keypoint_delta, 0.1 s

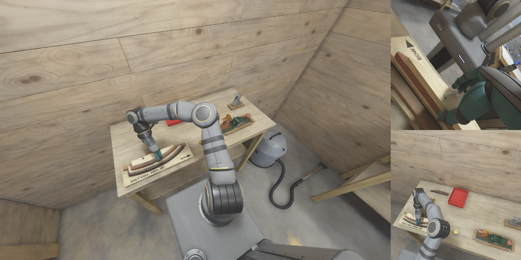R -194 589 323, -4 100 -3, 58 0 -82, 46, tips 13 10 105, 18 68 105, 4 69 106. Base. Camera 1554, 0 77 63, 100 0 0

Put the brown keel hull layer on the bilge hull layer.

R502476498502498508490500500t500500500i500500500m500500500
